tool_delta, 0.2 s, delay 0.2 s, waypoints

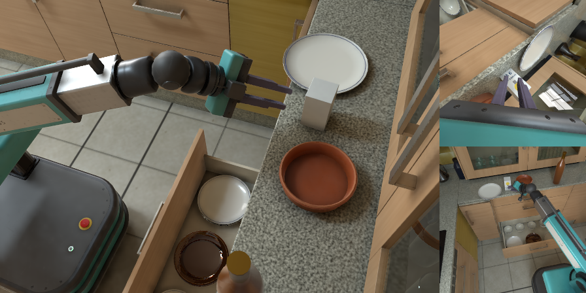R 98 704 569, 84 53 14, 38 -74 55, 26. Camera 1457, -5 84 53, 100 6 0

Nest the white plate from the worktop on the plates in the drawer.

R583532515494490533500
